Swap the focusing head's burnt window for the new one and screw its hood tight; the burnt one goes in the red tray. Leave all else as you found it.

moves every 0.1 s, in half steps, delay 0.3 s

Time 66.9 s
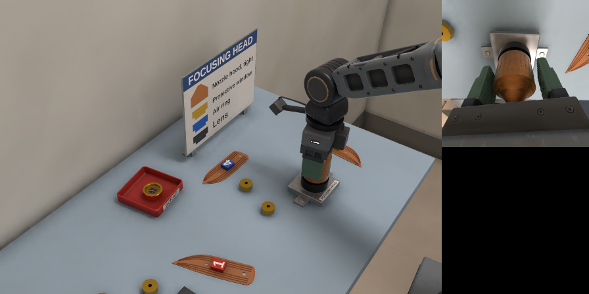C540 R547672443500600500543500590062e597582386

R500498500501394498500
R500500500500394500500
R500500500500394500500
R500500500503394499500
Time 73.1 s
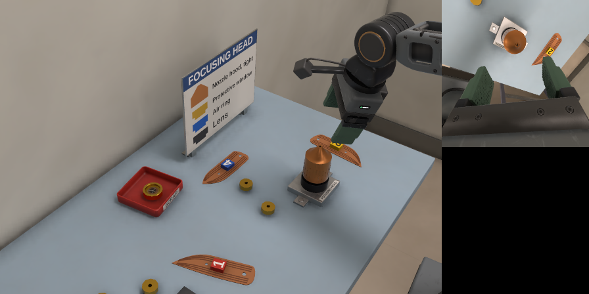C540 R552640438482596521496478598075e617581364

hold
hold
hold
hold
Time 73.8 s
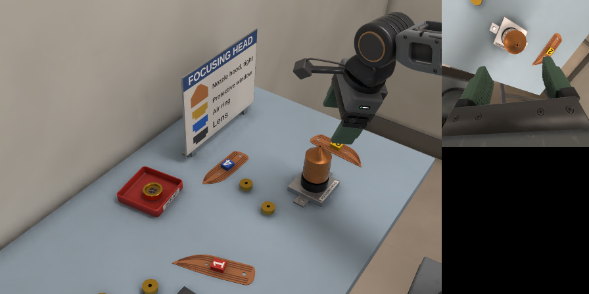C540 R552640438482596520496479598075e617581364

done
